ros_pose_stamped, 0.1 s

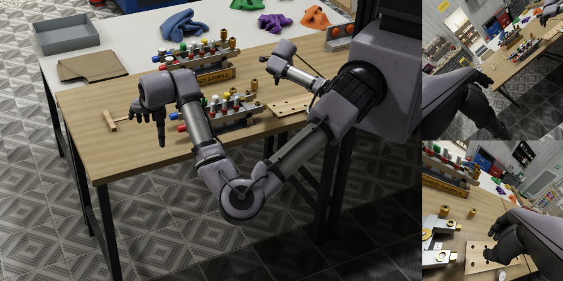R 570 -425 171, 3 -4 -100, 50 -87 5, 27, tips 15 26 125, 22 68 125, 5 68 125, -11 40 66, -27 38 60. L 480 400 458, 0 0 -100, -82 57 0, 96, tips 15 12 123, 26 -105 124, 5 -106 125, -16 -106 122, -40 -102 103. Base. Camera -329 1270 1335, 46 -64 -61, -81 -58 -1
right_pose: {position: {x: 0.5705, y: -0.4252, z: 0.1714}, orientation: {x: 0.966, y: 0.258, z: 0.010, w: 0.024}}
right_gripper: {position: 0.0268}
right_thumb: {thumb_x: 0.0151, thumb_y: 0.0259, thumb_z: 0.1247}
right_index: {index_x: 0.0223, index_y: 0.0675, index_z: 0.1252}
right_middle: {middle_x: 0.0050, middle_y: 0.0678, middle_z: 0.1253}
right_ring: {ring_x: -0.0113, ring_y: 0.0399, ring_z: 0.0662}
right_little: {little_x: -0.0271, little_y: 0.0377, little_z: 0.0597}
left_pose: {position: {x: 0.4801, y: 0.4004, z: 0.4584}, orientation: {x: 0.462, y: -0.887, z: 0.000, w: 0.001}}
left_gripper: {position: 0.0960}
left_thumb: {thumb_x: 0.0150, thumb_y: 0.0120, thumb_z: 0.1231}
left_index: {index_x: 0.0259, index_y: -0.1054, index_z: 0.1244}
left_middle: {middle_x: 0.0050, middle_y: -0.1062, middle_z: 0.1253}
left_ring: {ring_x: -0.0161, ring_y: -0.1063, ring_z: 0.1217}
left_little: {little_x: -0.0397, little_y: -0.1020, little_z: 0.1032}
base: {forward: 0.0000, left: 0.0000, turn_left: 0.000}

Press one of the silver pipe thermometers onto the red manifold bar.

right_pose: {position: {x: 0.5702, y: -0.4259, z: 0.1715}, orientation: {x: 0.966, y: 0.258, z: 0.010, w: 0.024}}
right_gripper: {position: 0.0273}
right_thumb: {thumb_x: 0.0152, thumb_y: 0.0259, thumb_z: 0.1247}
right_index: {index_x: 0.0220, index_y: 0.0675, index_z: 0.1252}
right_middle: {middle_x: 0.0050, middle_y: 0.0680, middle_z: 0.1253}
right_ring: {ring_x: -0.0113, ring_y: 0.0399, ring_z: 0.0663}
right_little: {little_x: -0.0272, little_y: 0.0376, little_z: 0.0594}
left_pose: {position: {x: 0.4801, y: 0.3999, z: 0.4581}, orientation: {x: 0.462, y: -0.887, z: 0.001, w: 0.001}}
left_thumb: {thumb_x: 0.0150, thumb_y: 0.0119, thumb_z: 0.1231}
